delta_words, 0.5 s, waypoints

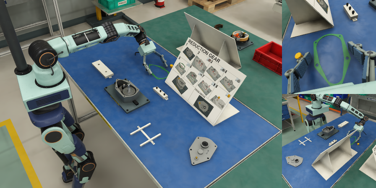R 99 1041 1383, 47 59 -66, -82 0 -58, 112. Base. Camera 1057, -1 67 74, 100 1 0

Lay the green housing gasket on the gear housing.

R down 2 tipaway 0 close 10 B500500500
